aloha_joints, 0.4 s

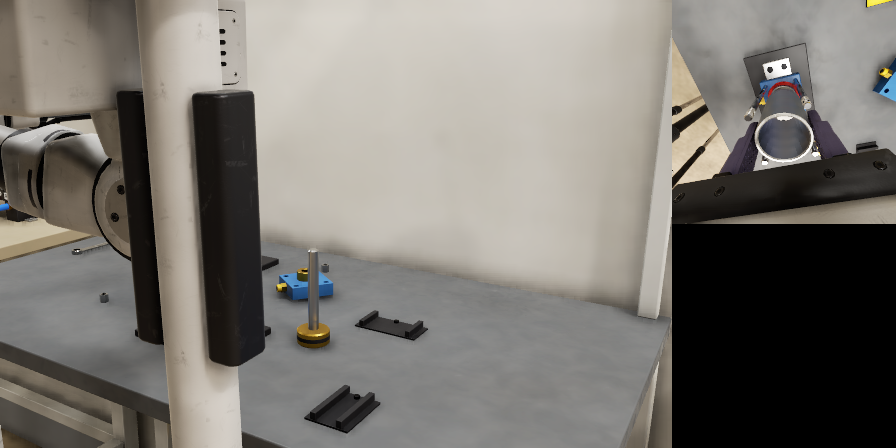R joints -106 98 80 129 78 93 65, 520 233 150, 0 0 -100, 100 1 0, 57. Torso joints 674. Base. Camera -204 -461 430, 82 51 -25, 53 -85 0
[-1.841, 1.707, 1.397, 2.257, 1.358, 1.615, 1.126, 0.52, 0.674, 0.000, 0.000, 0.000]

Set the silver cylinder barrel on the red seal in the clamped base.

[-1.842, 1.671, 1.476, 2.278, 1.437, 1.574, 1.118, 0.43, 0.674, 0.000, 0.000, 0.000]
